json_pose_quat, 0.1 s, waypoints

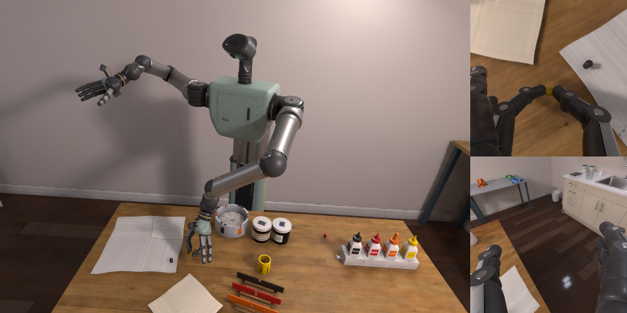R 437 -560 607, 92 -22 -34, -22 -97 3, 126, tips 0 -75 145, 23 74 147, 0 74 147, -23 74 147. L 556 -1 62, 57 -7 -82, -22 -97 -7, 6, tips 0 13 144, 23 -85 143, 0 -11 146, -23 -79 145. Base. Camera 1278 462 1007, -81 -33 -49, -40 92 5
{"right": {"position": [0.437, -0.560, 0.607], "rotation": [0.075, 0.813, -0.083, 0.571], "gripper": 0.126, "thumb": [0.000, -0.075, 0.145], "index": [0.023, 0.074, 0.147], "middle": [0.000, 0.074, 0.147], "ring": [-0.023, 0.074, 0.147]}, "left": {"position": [0.556, -0.001, 0.062], "rotation": [0.000, 0.946, -0.116, 0.302], "gripper": 0.006, "thumb": [0.000, 0.013, 0.144], "index": [0.023, -0.085, 0.143], "middle": [0.000, -0.011, 0.146], "ring": [-0.023, -0.079, 0.145]}, "base": [0.000, 0.000, 0.000]}

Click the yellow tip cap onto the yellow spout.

{"right": {"position": [0.437, -0.559, 0.608], "rotation": [0.076, 0.813, -0.082, 0.571]}, "left": {"position": [0.559, 0.081, 0.120], "rotation": [-0.028, 0.953, -0.024, 0.300], "gripper": 0.000, "thumb": [0.000, -0.011, 0.132], "middle": [0.000, 0.023, 0.125], "ring": [-0.023, -0.078, 0.145]}}
